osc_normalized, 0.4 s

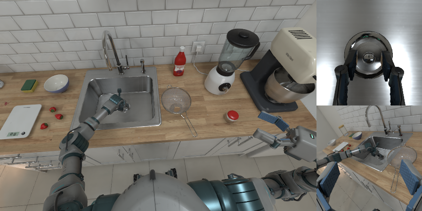R 213 -326 1284, 71 69 -13, 62 -71 -35, 96. L 673 173 767, 42 -3 -91, -8 -100 0, 40. Base. Camera 79 -12 1649, 54 -7 -84, -14 -99 0

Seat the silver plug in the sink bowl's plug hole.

[0.000, 0.000, 0.000, 0.000, 0.000, 0.000, -1.00, -0.059, 0.006, 0.125, 0.002, -0.004, 0.000, 0.04, 0.000, 0.000, 0.000]
